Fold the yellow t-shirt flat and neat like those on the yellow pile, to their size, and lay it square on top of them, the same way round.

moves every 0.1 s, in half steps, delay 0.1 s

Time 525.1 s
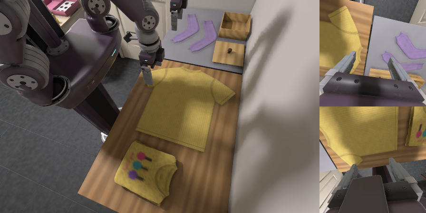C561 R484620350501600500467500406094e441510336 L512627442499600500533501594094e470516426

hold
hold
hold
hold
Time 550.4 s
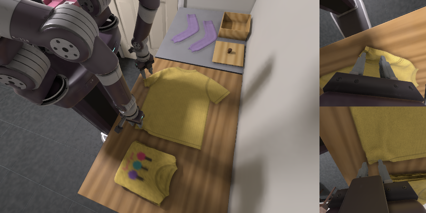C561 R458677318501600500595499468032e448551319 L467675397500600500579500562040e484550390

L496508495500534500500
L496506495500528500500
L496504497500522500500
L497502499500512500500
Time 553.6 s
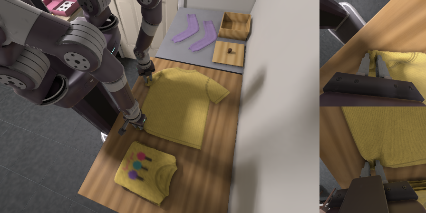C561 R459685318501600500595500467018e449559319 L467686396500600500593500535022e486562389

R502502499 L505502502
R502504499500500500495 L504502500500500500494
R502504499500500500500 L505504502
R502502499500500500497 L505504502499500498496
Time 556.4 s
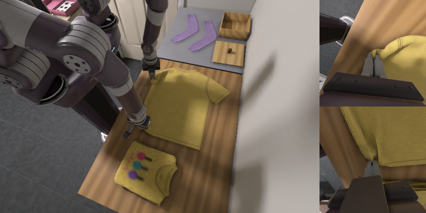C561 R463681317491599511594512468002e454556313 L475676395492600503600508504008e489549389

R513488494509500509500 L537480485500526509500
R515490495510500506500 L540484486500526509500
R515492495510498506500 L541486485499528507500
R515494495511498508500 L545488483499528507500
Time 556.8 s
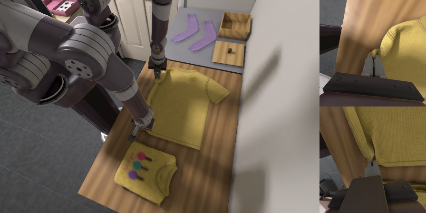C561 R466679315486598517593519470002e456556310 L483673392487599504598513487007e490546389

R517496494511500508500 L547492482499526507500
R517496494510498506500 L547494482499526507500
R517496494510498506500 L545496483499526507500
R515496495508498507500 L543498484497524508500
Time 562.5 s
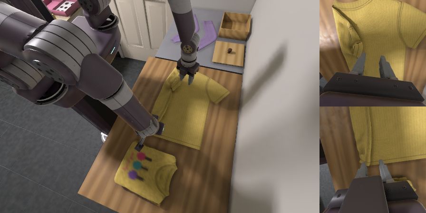C561 R481665309507595532595504468037e451548301 L521664374501600500577499436041e492542385

R479498508490506485500 L476504516500502500500
R479500508490506483496 L478504515499502498495
R479500508489506481500 L475506516
R479500508486506480494e450502526 L475506516499500498496
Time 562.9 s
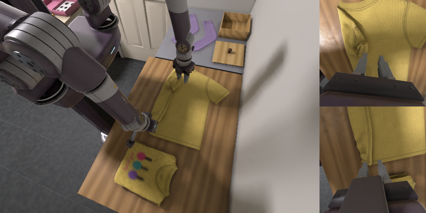C561 R477665311519595525593491464030e442547305 L516665377502600500576499435033e491542386

R484502508486504480500e469496524 L476506514
R486504507486502485500e490496516 L481504511499502498500
R486506504485502487494e500496513 L481506511500502500496
R486506504484502490500e506498517 L480506514
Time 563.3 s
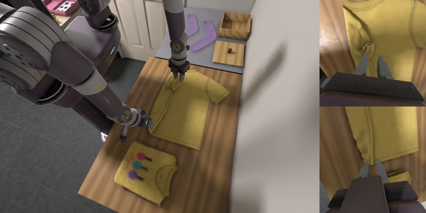C561 R474666312533593513589473463018e435546311 L511666380502600499576498435025e490541387

R483512501482502495495e514504515 L476508516499502498495
R482516500481502502500e517506521 L476508516
R485516501481500511497e514508524 L476510516499500498496
R490516502485500516500e517508521 L478512515499500498500
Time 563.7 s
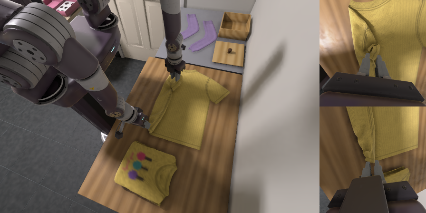C561 R471669313533594502589469466010e437547314 L507668382503600499575497434015e490542388

R492514502491500518500e526508517 L478512515499502498496
R496512500493500519500 L480510514499502498500
R498508501497500517500 L481512511
R498508501501500517500 L483512510499500498500
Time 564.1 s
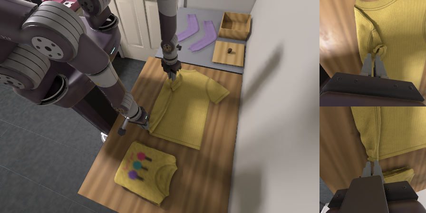C561 R470672313521598496592479468010e442548317 L503671385505600498575495434012e490544389

R498506501504500518503 L485512510499500498496
R498504501505500515500 L488510508
R500502500506500513500 L487508506499502498500
R500500500503500507495 L491504504
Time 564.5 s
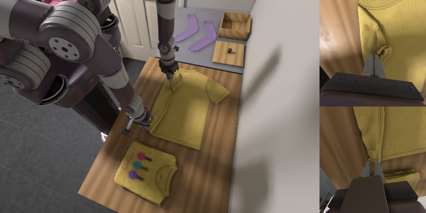C561 R470674313508600499594492467013e451549316 L500674387506600498574494433006e490546390

Le450508515
L498498501e450506515
Le450506515
Le450506515
Le450506515
Le450506515
Le450506515
Le450506515
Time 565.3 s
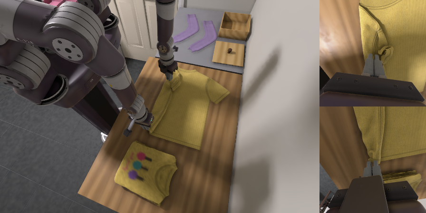C561 R470674313507600499594493467007e452549315 L500674387506600498574494433006e490547390

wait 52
R498500501
R498504501 L498502501
R497508499 L498508501
R497510499 L498510501
R500510500 L500510500
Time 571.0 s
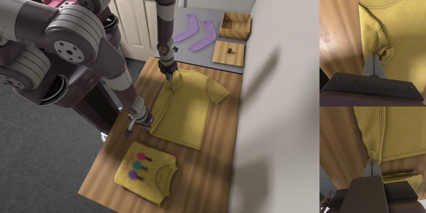C561 R470676313507600499594494467007e452550315 L500676387506600498574494433006e491548390

R500510500 L500510500
R498508501 L498510501
R497508499 L496510502501500497500
R497510499 L497510499
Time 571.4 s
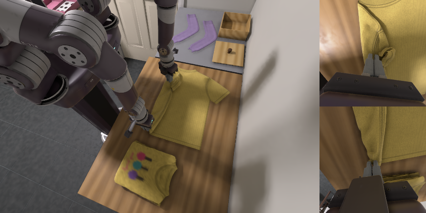C561 R470678313507600499594494467007e453552315 L500678388506600498574494433006e491550390

R498510501500502500500 L499510498
R500510500 L498510501
R500510500 L498510501
R498510501 L498510501
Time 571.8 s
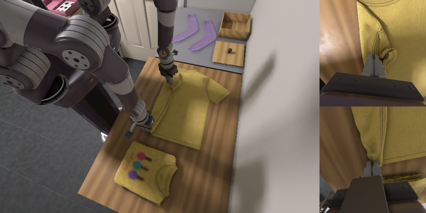C561 R470680313506600499594494467007e453555315 L500681388507600498574493433006e492552390

R498508501499500498500 L498508501
R497508499 L498508501
R497510499 L498510501
R500510500 L500510500
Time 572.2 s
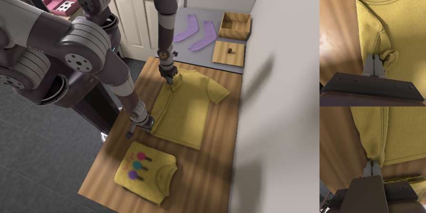C561 R470683313507600499594493467007e453557315 L500683388507600498574493433006e492555390

L500506500
R498500501
hold
hold
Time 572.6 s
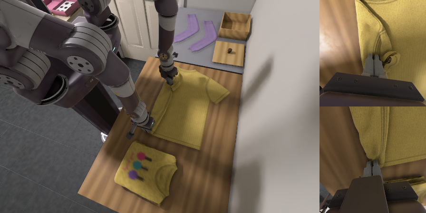C561 R470684313507600499594493467007e453558315 L500684388507600498574493433006e493556389

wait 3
R497500499 L497500499
hold
R498500501 L498502501
L500502500
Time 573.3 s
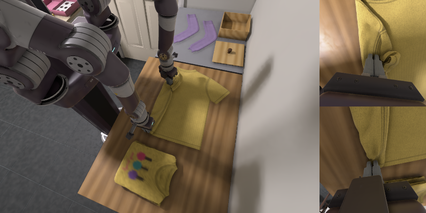C561 R470684313507600499594493467007e453558315 L500684388507600498574493433006e493557389

R500500500500500500507 L500500500500500500510
R502500499 L501500497
R504500498500500500510 L504500494500500500508
R505500497 L506500493
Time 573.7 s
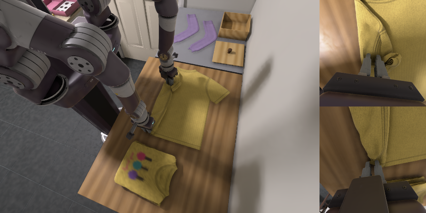C561 R471684313507600499594493467014e453559315 L500685387507600498574493433016e493557389

R507500497500500500507 L507502492500500500509
R505500497 L507502492
R505500497500500500507 L506500493500500500508
R505500497 L506500493
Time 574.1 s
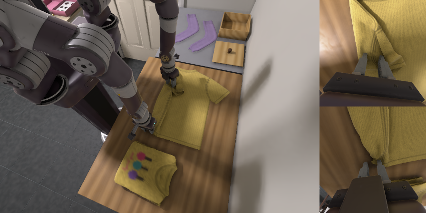C561 R472684312507600499594493467027e455559315 L502686386507600498574494433033e493558388

R505500497500500500507 L506502493500500500509
R505500497 L506500495
R505500497500500500507 L506500495499500498509
R505500497 L507500492
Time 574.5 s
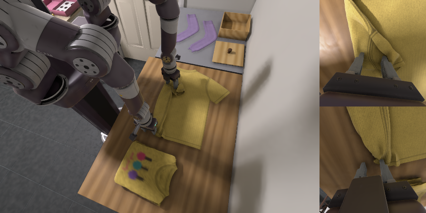C561 R474684312507600499594493467041e457559314 L503686384506600498574494433050e493558387

R505500497500500500507 L507500492500500500508
R505500497 L507500492
R507500497499500498507 L506500493499500498509
R507500497 L506500493
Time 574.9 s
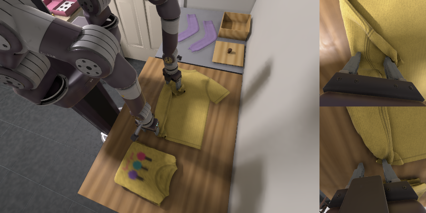C561 R475684311507600499594494467054e458559314 L505686383506600498574494433067e494558386

R505500497500500500507 L506500493499500498509
R505500497 L507502492
R505500497500500500507 L507502492500500500508
R505500497 L509500491
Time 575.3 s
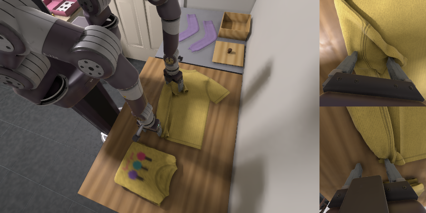C561 R477685311507600499594493467068e459559313 L506686382507600498574494433086e494558386

R505500497 L508500494
hold
R500500500
hold
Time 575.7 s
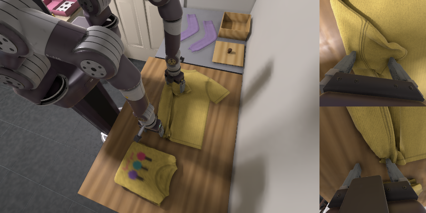C561 R479685310507600499594493467075e461559313 L508686380506600499574495433094e495558385

hold
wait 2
R498500501501500506500
R496500502502500513500
R496502500502500514500
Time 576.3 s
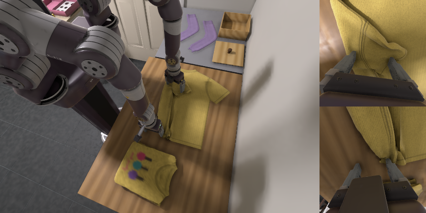C561 R478685310505600499594496467075e466559312 L508686380506600498574494433094e495558385

R494502501502500513500
R490504502502500508500
R486504504
R480502505
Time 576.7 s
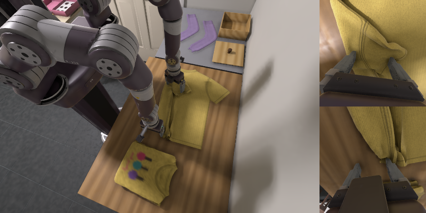C561 R478684310499600500594501467075e470558312 L508686380506600499574495433094e495558385

R475502508
R469502510
R468502511
R464500513
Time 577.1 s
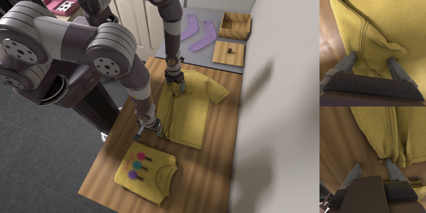C561 R474684312498600500594501467075e467558313 L508686380506600499574495433094e495558385

R464500513
R464502513
R466500512
R468500511
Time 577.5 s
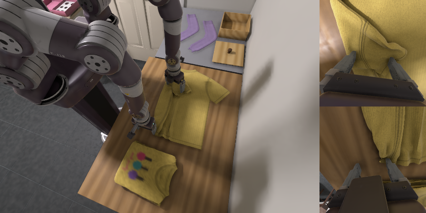C561 R468684314498600500594502467075e462558315 L508686380506600499574495433094e495558385

R469500510
R473500508
R477500508
R483500506
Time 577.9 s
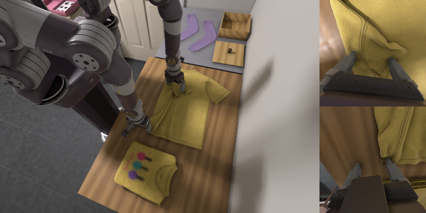C561 R461684316498600500594502467075e453558317 L508686380506600499574495433094e495558385

R486498504
hold
hold
hold
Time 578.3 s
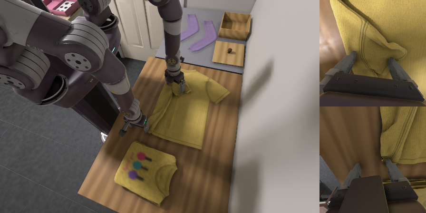C561 R459684317498600501594502467075e451558318 L508686380506600498574495433094e495558385

R492500502 L502496499
R486500504 L499490498499500498490
R489492505 L499478498
R493482503500500500497 L498468501499498498490
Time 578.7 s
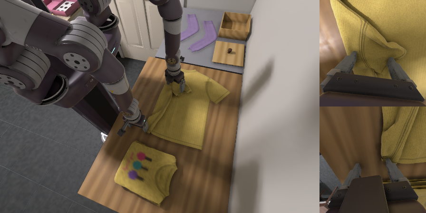C561 R457684317497600501594503467075e450558318 L508683380506600498574494433084e494556385

R496478500 L497466499497484499476
R500478500499500498497 L496470495496470500460
R504476498 L497474495496464500500
R505474497499498498495 L497478495496464502488
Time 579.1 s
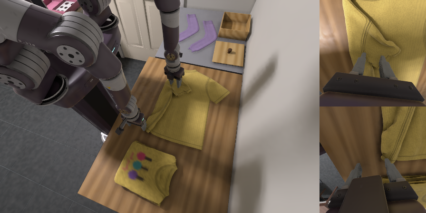C561 R458679317498600500594502467069e450553318 L508677379508600497585492448040e491550386

R509476496 L498484496496464502500
R512482497499500498495 L499490498496464502491
R515486495 L499494498496464502500
R518490496500500500495 L500498500496464502494
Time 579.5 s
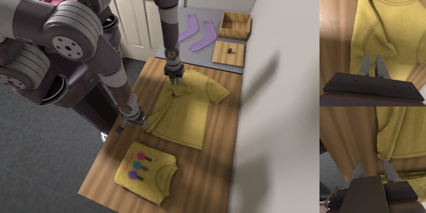C561 R460675316500600500595500467059e452549317 L508675379508600497596492473019e490548386

R522490494 L502500499496464502500
R526492494500500500496 L503500501498464501496
R530494493 L504502500498464501500
R528496493500500500497 L503504501496466502500
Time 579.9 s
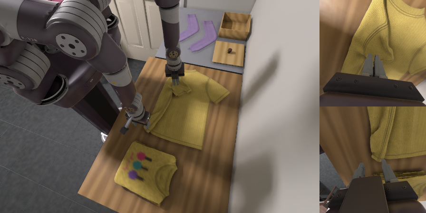C561 R465673315499600500594501467050e454547317 L509675379507600497600492496008e491549386

R526496494 L504506503496464502500
R522496496 L504506503497466499500
R513498498 L502506504500480500500
Re548494495 L500500500500494500500
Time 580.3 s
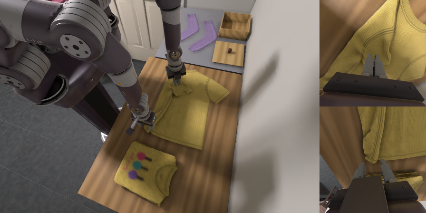C561 R471673314499600500595501467047e456548316 L510677379508600497597493521008e491550386

Re548494495
Re547492496 L498498501
Re548494495
Re548494495
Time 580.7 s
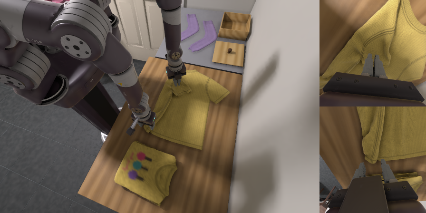C561 R471673314499600500595501467047e457548316 L510677379508600497597493522008e492550386

Re548494495
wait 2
L498508501
L498516501501500502500
L496524502
L497526499499500503500
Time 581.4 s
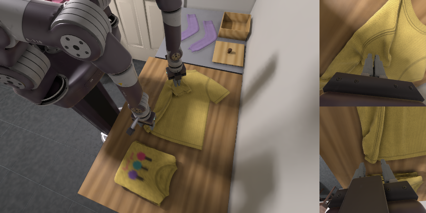C561 R471673314499600500595501467047e457548316 L510679379507600498597494522008e493552385

L497524499499500503500
L498518501501500502500
L498510501
hold
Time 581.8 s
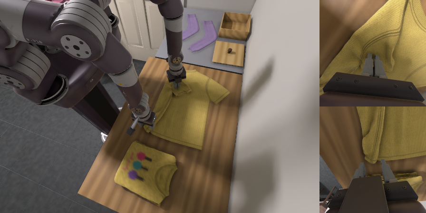C561 R471673314499600500595501467047e457548316 L510684379505600498597496522008e495557385

hold
hold
hold
L498500501
L498502501
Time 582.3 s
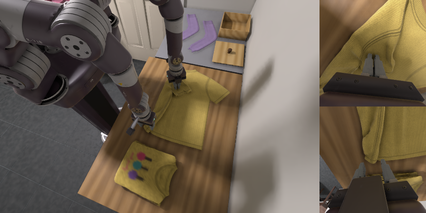C561 R471673314499600500595501467047e457548316 L510685379505600498597496522008e495558385

hold
L501500502500500500509
L505500502
L508500503500500500511
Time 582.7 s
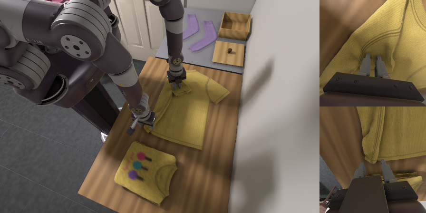C561 R471673314499600500595501467047e457548316 L510685379505600498597496522017e495558385

L511500504
L512500503500500500511
L510500502
L510500502499500498511
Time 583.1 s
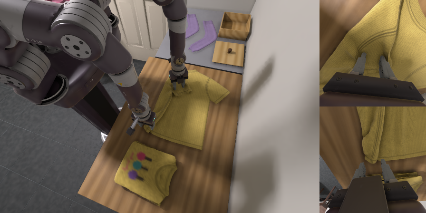C561 R471673314499600500595501467047e457548316 L513686380504600498597496522039e498559385

L511500504
L511500504500500500511
L511500504
L511500504500500500511
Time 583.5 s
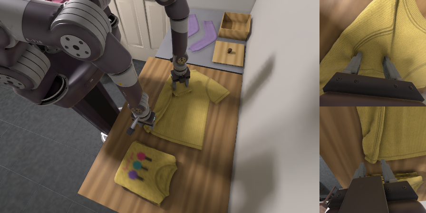C561 R471673314499600500595501467047e457548316 L516686381504600498597496522061e500559386

L510500502
L510500502501500497511
L512498503
L511500504500500500511
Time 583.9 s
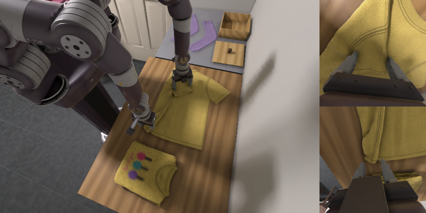C561 R471673314499600500595501467047e457548316 L518686381505600498597496522083e502559386

L511500504
L508500503
hold
L500500500
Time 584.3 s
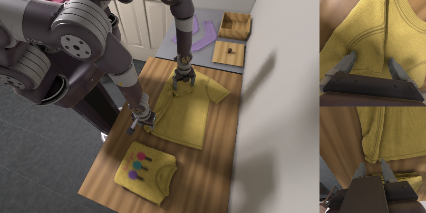C561 R471673314499600500595501467047e457548316 L520686382504600497597497522094e503559387

hold
hold
hold
R502502499500500500497 L498484501503502501493
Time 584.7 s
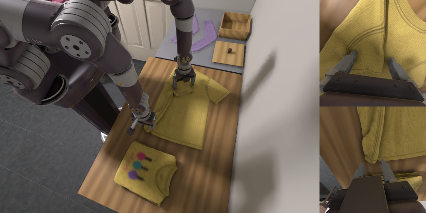C561 R471673314499600500595501467047e457548316 L520686382504600497597496522094e504559387

R502506499499500503493 L496470502504506505484
R502508499 L496464502506510504500
R504510500501500502497 L496462502504512505490
R504512500501500502500 L495464504502514504500
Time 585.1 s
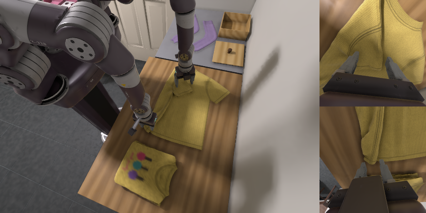C561 R472675314498600500595502467037e458550316 L520679382501600500599499516068e503553387

R502512499499502503500 L497470508500516500490
R500512500500502504500 L497472517502516499500
R502512499502500504497 L498472523502518499490
R502514499 L497476530500520500500
